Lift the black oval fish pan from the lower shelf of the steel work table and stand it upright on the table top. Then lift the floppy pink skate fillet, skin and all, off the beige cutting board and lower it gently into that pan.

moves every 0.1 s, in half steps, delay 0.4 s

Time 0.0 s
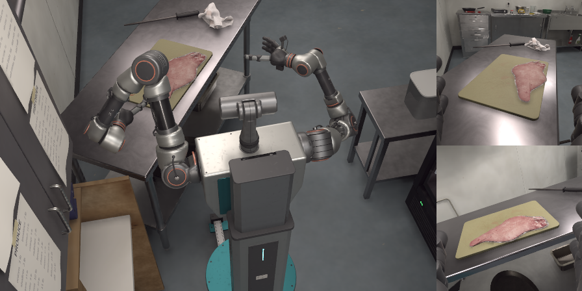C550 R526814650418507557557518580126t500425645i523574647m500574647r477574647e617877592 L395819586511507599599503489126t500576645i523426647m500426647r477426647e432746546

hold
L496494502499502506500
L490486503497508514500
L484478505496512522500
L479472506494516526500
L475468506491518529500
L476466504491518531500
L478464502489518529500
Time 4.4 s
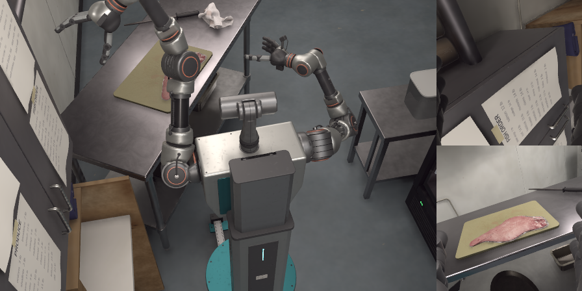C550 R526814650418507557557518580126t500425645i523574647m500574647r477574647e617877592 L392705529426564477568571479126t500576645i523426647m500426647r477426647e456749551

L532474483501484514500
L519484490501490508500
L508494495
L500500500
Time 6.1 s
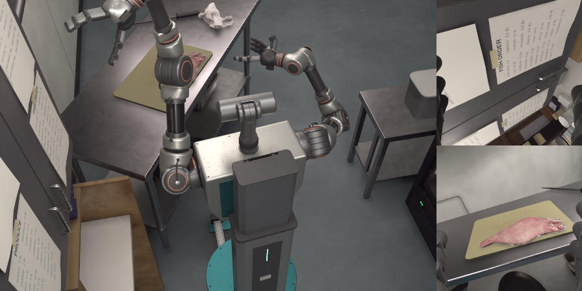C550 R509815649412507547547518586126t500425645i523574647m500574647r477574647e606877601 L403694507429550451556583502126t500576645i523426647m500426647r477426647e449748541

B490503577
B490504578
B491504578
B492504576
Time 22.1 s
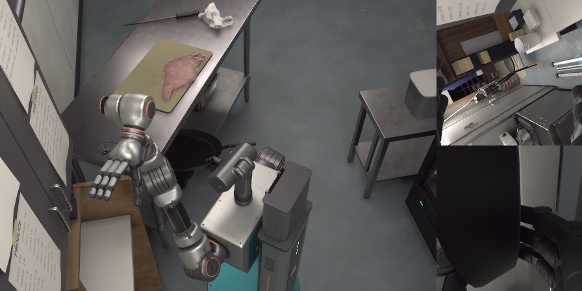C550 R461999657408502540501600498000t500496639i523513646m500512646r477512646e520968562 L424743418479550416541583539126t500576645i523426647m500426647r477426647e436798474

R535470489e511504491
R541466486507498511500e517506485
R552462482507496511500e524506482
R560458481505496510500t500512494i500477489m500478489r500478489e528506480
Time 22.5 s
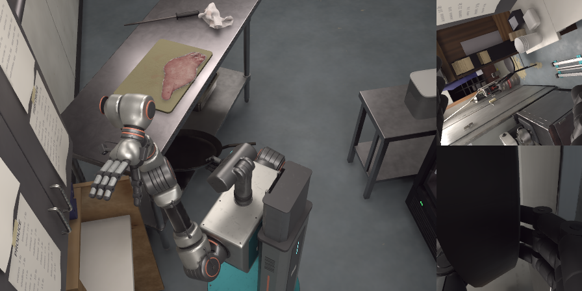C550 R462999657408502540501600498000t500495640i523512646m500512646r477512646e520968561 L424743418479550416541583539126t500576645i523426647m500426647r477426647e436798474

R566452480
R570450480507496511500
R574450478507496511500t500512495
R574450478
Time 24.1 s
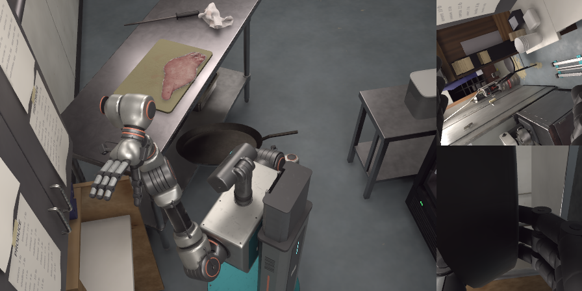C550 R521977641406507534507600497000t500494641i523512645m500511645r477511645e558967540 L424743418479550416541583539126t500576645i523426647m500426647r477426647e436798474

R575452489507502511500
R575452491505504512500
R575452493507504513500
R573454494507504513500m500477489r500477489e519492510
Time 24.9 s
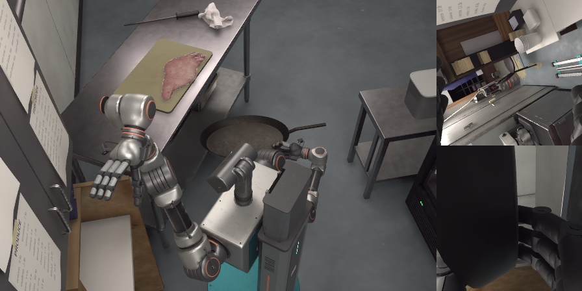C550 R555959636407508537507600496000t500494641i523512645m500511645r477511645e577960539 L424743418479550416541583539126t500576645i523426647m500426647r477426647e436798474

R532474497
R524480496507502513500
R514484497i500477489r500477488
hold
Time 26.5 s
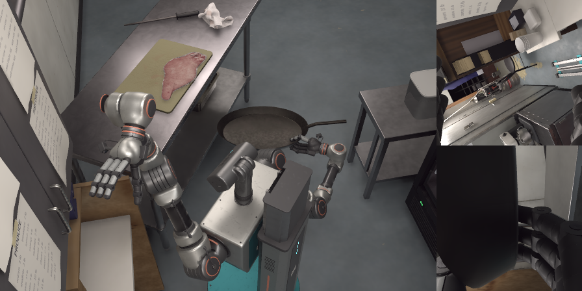C550 R572947635409503540503600498000t500494641i523511645m500511645r477511645e585952539 L424741418479550416541583539126t500576645i523426647m500426647r477426647e436794474

R498442498e489466509 L498450496e505450486
R498442498e489466509 L501450494e505450486
R500446498e489466509 L501456494e503454494
R500452498e487468509 L498462496e500460502
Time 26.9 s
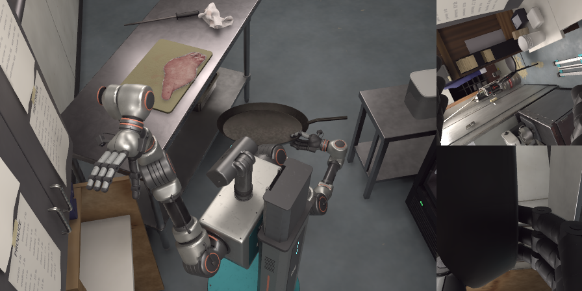C550 R572938635408502540502600499000t500494641i523511645m500511645r477511645e585943539 L424732418479550416541583539126t500576645i523426647m500426647r477426647e437785473

R498454500e487468509 L498462496e500462502
R498452500e487470509 L498460496e500460500
R498450498e487468509 L501460494e500458498
R500454498e487468509 L501462494e498460502
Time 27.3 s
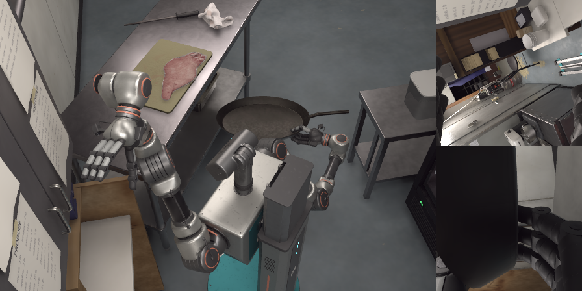C550 R572928635408502540502600499000t500494641i523511645m500511645r477511645e586934539 L424722418479550416541582539126t500576645i523426647m500426647r477426647e437775472

R500454498e487468509 L498460496e500460502
R498454498e485468509 L498462498e500460504
R498450498e487468509 L500460496e500460500
R498452498e487468509 L499460494e500460500
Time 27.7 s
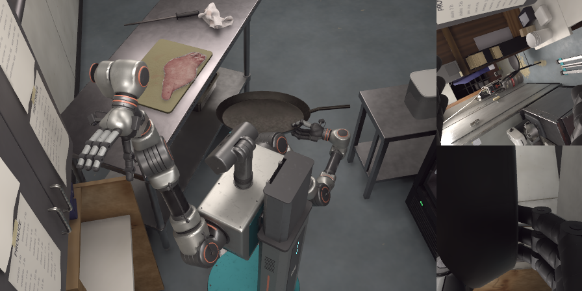C550 R572919635408502540502600499000t500494641i523511645m500511645r477511645e586925539 L424713418479550416541582539126t500576645i523426647m500426647r477426647e437766472

R498450498e487468509 L499458494e500458498
R498450498e487468509 L498460496e500458500
R500452498e487468509 L500462496e500460502
R500454498e487470509 L500462496e500462504
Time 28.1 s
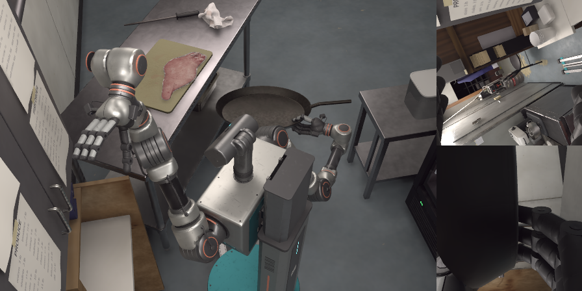C550 R572910635408502540502600499000t500494641i523511645m500511645r477511645e586916539 L424704418479550416541583539126t500576645i523426647m500426647r477426647e437757472

R498454498e485470509 L498462496e500462502
R498454498e485470509 L499462494e500462502
R498450498e487468507 L499458494e500458496
R498450498e487468507 L500458496e500458498
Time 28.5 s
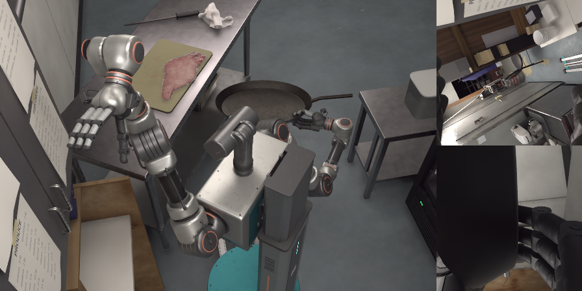C550 R572901635408502540502600499000t500494641i523511645m500511645r477511645e586907539 L424695418479550416541583539126t500576645i523426647m500426647r477426647e437748472

R498454498e487468509 L501462494e500462504
R500452498e487468509 L498460496e500460502
R500448498e487468509 L498458496e500456496
R498450496e487468509 L499460494e500460500
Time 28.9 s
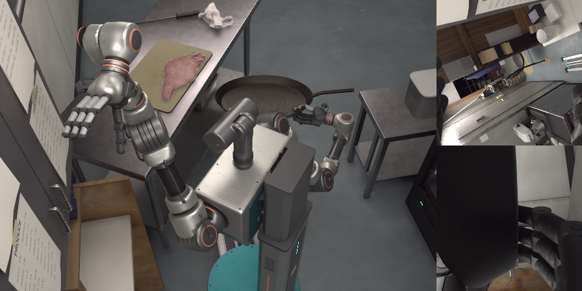C550 R572892635408502540502600499000t500494641i523511645m500511645r477511645e586898539 L424686418479550416541583539126t500576645i523426647m500426647r477426647e437739471

R498452496e485468507 L499460494e500460500
R498452498e487468509 L500460496e500458500
R498452498e487468509 L500460496e500458500
R498452498e487468509 L498460496e500460502
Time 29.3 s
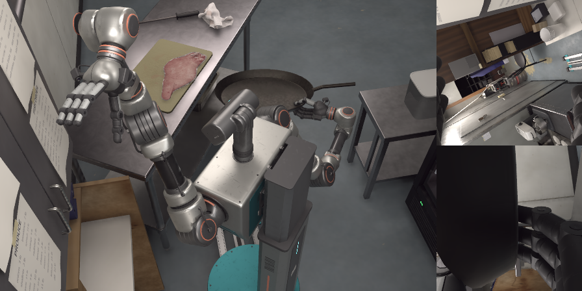C550 R572882636408502540502600499000t500494641i523511645m500511645r477511645e586889539 L424677418479550416541583539126t500576645i523426647m500426647r477426647e437730472

R500454498e487468509 L499462494e500460504
R500452498e487468509 L499462494e500460500
R498454498e487470509 L499462494e498462502
R498452498e485468509 L501460494e500460500
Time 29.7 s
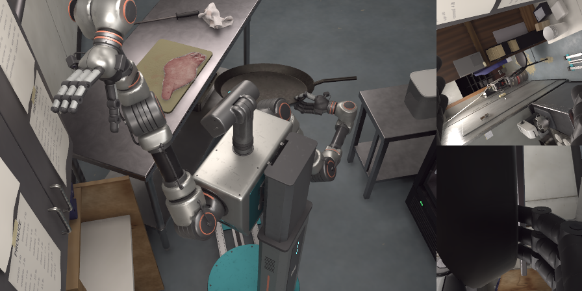C550 R572874635408502540502600499000t500494641i523511645m500511645r477511645e586880539 L424667418479550416541583539126t500576645i523426647m500426647r477426647e437721472

R498450496e485468509 L500460496e500458500
R498450496e487468507 L499458494e500458498
R498452498e487468509 L499460494e500460502
R498456498e487468509 L499464494e497462506
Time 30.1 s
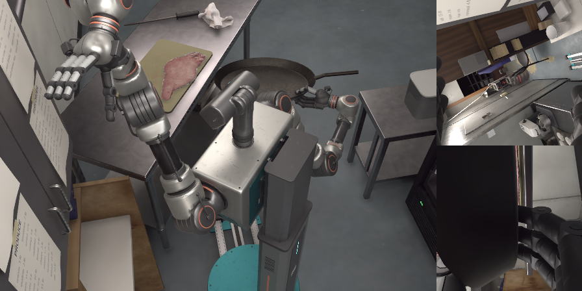C550 R572865636408502540502600499000t500494641i523511645m500511645r477511645e586871539 L424659418479550416541582539126t500576645i523426647m500426647r477426647e437712472

R498460498e485470509 L498468496e495466512
R498464498e483472509 L498472496e495470516
R498470498e485482509 L500478496e497478510
R500478496e485494509 L500486496e500486502
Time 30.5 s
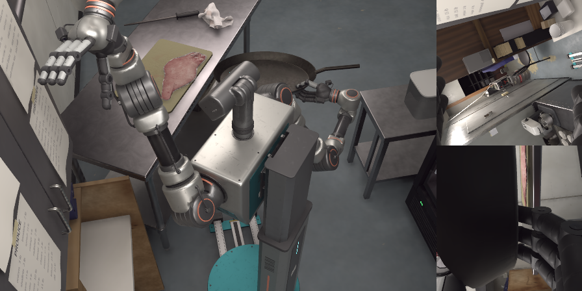C550 R572856635408502540502600499000t500494641i523511645m500511645r477511645e586861539 L424650418479550416541582539126t500576645i523426647m500426647r477426647e437703472

R500484496e487504509 L499492494e502492498
Re487506507 Le502496498
Re487508507
Re487510507
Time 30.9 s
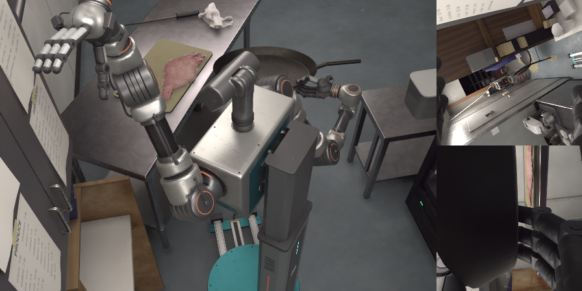C550 R572850636408502540502600499000t500494641i523511645m500511645r477511645e585856539 L424644418479550416541583539126t500576645i523426647m500426647r477426647e436698475

Re487510509
Re487510509
Re487508509
Re487508507
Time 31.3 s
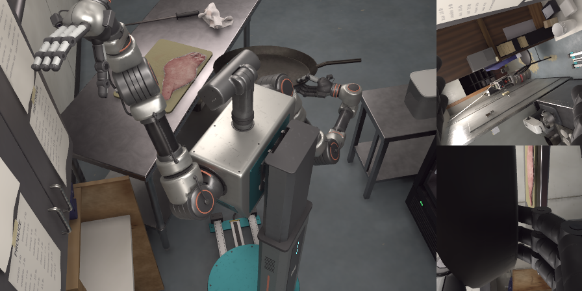C550 R572850635408502540502600499000t500494641i523511645m500511645r477511645e585855539 L424643418479550416541583539126t500576645i523426647m500426647r477426647e436698474

Re487508507 B499501502
Re487510507 B494507512
Re487510509 B488515526
R497488492e485510509 B481523540
Re487508507 B475531551
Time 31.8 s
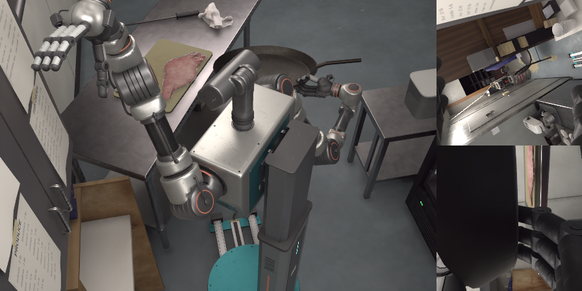C550 R572850635408502540502600499000t500494641i523511645m500511645r477511645e585855539 L424643418480550416541583539126t500576645i523426647m500426647r477426647e436698474

Re487508507 L502504478 B472538561
Re487508507 B471543568
Re487508507 B472546572
R500492498509500511500e485510507 B475548573
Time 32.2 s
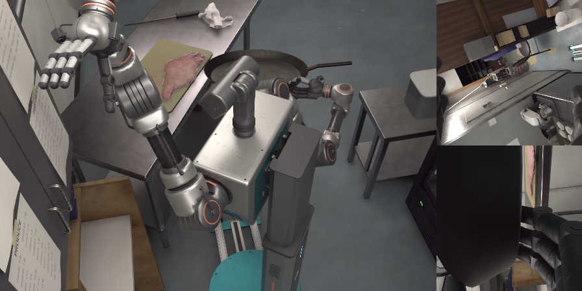C550 R556850630405502530502600498000t500494641i523512645m500511645r477510645e580855535 L434643397489549414537583543126t500576645i523426647m500426647r477426647e440698453

Re486510505 B479547571
Re486508505 B483544565
Re486508503 B487540557
R502494500505500512500e486508503 B491533547
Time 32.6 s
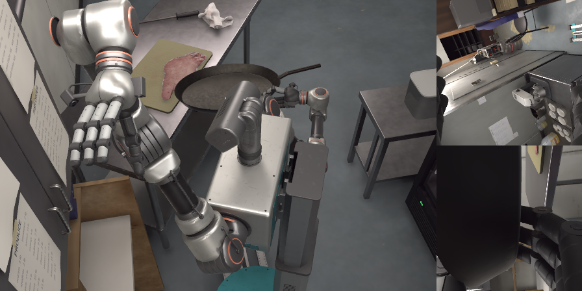C550 R524850610400502508502600499000t500494641i523512645m500511645r477510645e568855523 L455643357508550414526583550126t500576645i523426647m500426647r477426647e449698414

Re486510501 B494524536
R500496502503500512500e486510501 B497514522
Re484510501
Re484508499
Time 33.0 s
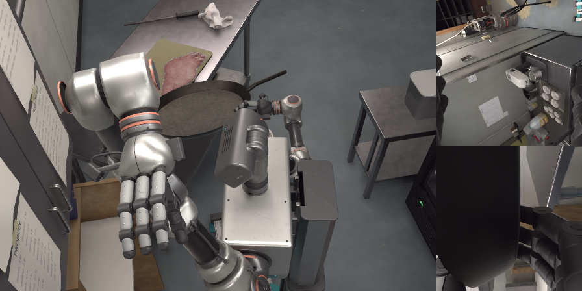C550 R498849589401502490502600501000t500494641i523512645m500511645r477510645e556855512 L475644326523550417517582554126t500576645i523426647m500426647r477426647e458698383

Re484508499
Re484510499
R503490494499502514500e486510499
Re486510499
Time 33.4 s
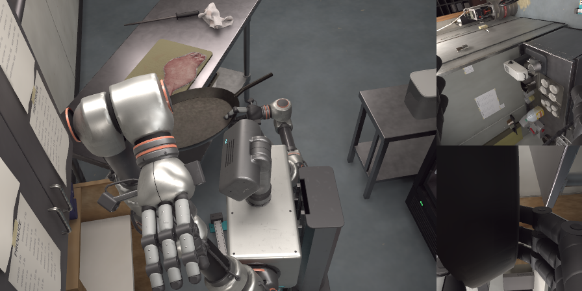C550 R492849585401503486502600502000t500494641i523512645m500511645r477510645e554855510 L480644322526550417515582555126t500576645i523426647m500426647r477426647e461698377

R501492494499500514500e484508501
Re484508503
R500494500e484510503
Re486510503
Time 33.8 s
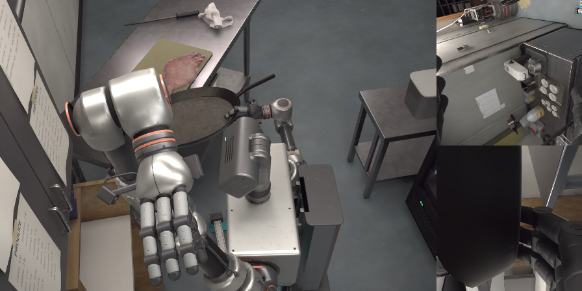C550 R493849585401502487502600501000t500494641i523512645m500511645r477510645e554855509 L480643322526550417515582555126t500576645i523426647m500426647r477426647e461698377

R502492496
hold
R496494496
R484494497501502512500
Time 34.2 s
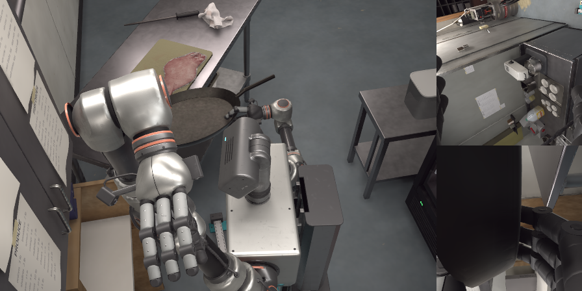C550 R492850585401502487502600500000t500494641i523512645m500511645r477510645e554855509 L479643323526550417515583554126t500576645i523426647m500426647r477426647e461698377

R470492495501504512500
R458492494501506510500
R446492493501506510500
R434492492501508510500
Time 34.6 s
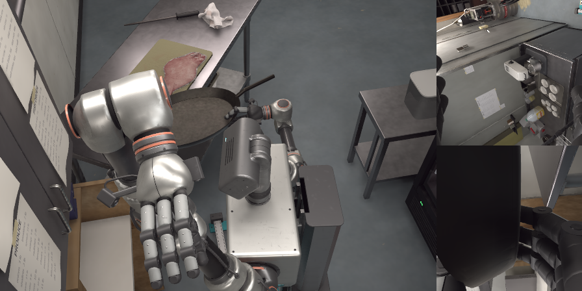C550 R491850585401502488502600500000t500494641i523512645m500511645r477510645e553856509 L480643322526550417515583554126t500576645i523426647m500426647r477426647e461698377

R426492493501510510500
R418496493501512510500
R414500492501512510500
R414504492501514510500e449522481
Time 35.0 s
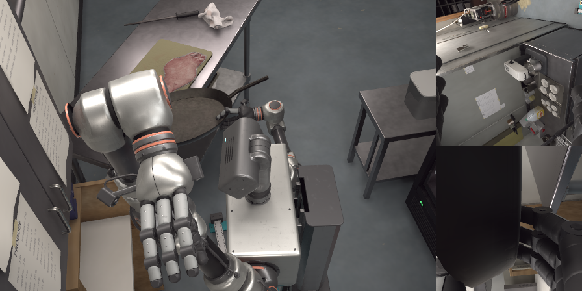C550 R480850584400505493505600500000t500494641i523512645m500511645r477510645e549859507 L480643322526550417515583554126t500576645i523426647m500426647r477426647e461698377

R416508495503514512500t500513495i500476488r500478487e446522479
R418514495503516512500e432526474
R422522495503518514500e425528467
R428530496503516514500e425526467
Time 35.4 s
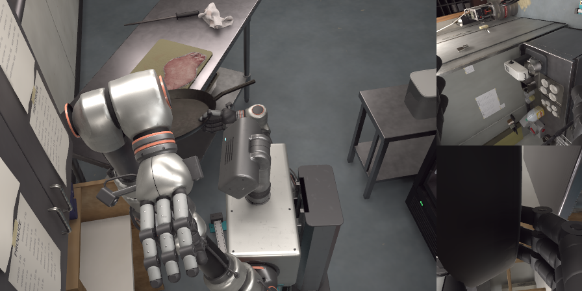C550 R461851584400507502507600499000t500494641i523512645m500511645r477510645e541862504 L479643323526550417515583554126t500576645i523426647m500426647r477426647e461698377

R438536499503514512500e426522469
R454542498503510512500e436516472
R470546497503506512500e448510479
R482548496e457508484
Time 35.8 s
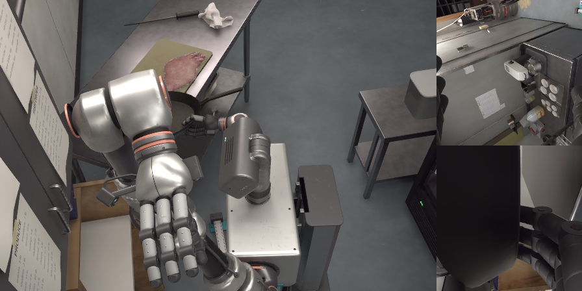C550 R444858584401506513506600498000t500494641i523512645m500511645r477510645e530867499 L479643323527550417515583554126t500576645i523426647m500426647r477426647e461698377

R490546499505500510500e463506491
R494540499e468506493
R498534498505500510500e470504493
R500526498503500510500e474504494
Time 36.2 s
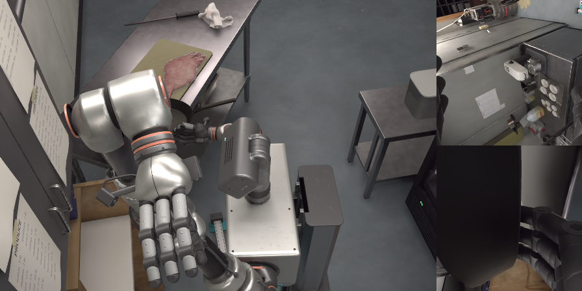C550 R437868585402506518506600497000t500494641i523512645m500511645r477510645e524868496 L479643323526550417515583554126t500576645i523426647m500426647r477426647e461698377

R500520498e476504496
R500514496505500510500e478504496
R500516496504500496500t500509497i500483492m500484493r500484492e480502494
R500510496t500503499i500495498m500495498r500495498
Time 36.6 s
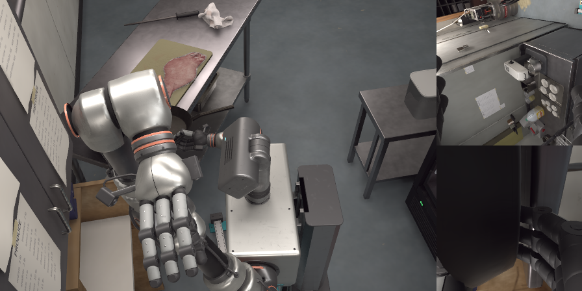C550 R435880585402508519507600497000t500494641i523512645m500511645r477510645e520869495 L479643323526550417515583554126t500576645i523426647m500426647r477426647e461698377

Rt500500499i500502500m500502500r500501500
Rt500499499i500503500m500502500r500502500
Rt500498500i500503500m500502500r500501500
Rt500497500i500502500m500502500r500501499
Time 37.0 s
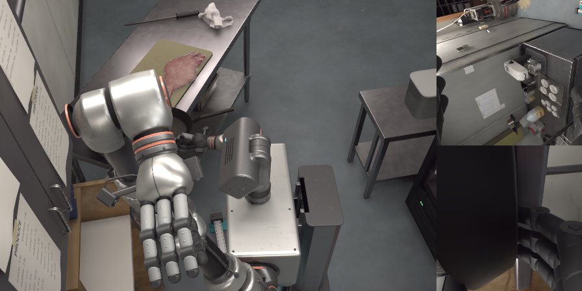C550 R435884585402511519511599499000t500493641i523510645m500510645r477510645e518869495 L480643322526550417515582555126t500576645i523426647m500426647r477426647e460698377

R500500500t500491502i500507500m500506500r500506500
Rt500487503i500509501m500510501r500510501
Rt500487503i500507501m500508501r500509501
Rt500490503m500504501r500505501
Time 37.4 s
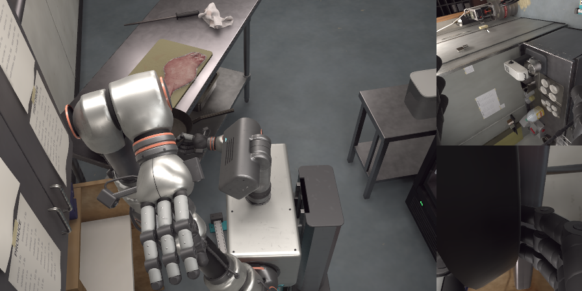C550 R435883585402509519509600499004t500492641i523515645m500514646r477514646e517870495 L480644322526550417515582555126t500576645i523426647m500426647r477426647e460698377

hold
Rt500496501
hold
Rt500498500
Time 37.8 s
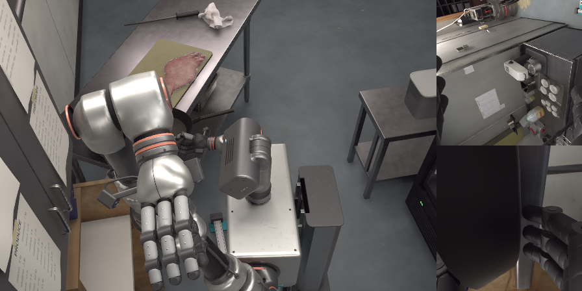C550 R435883585402509519509600499025t500480644i523522646m500522646r477523646e517870495 L480644322526550417515582555126t500576645i523426647m500426647r477426647e460698377

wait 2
R502498498499502494500
R506496499497504486500
R510494497496506480500
R510494495494506475500
R510494495494506475500
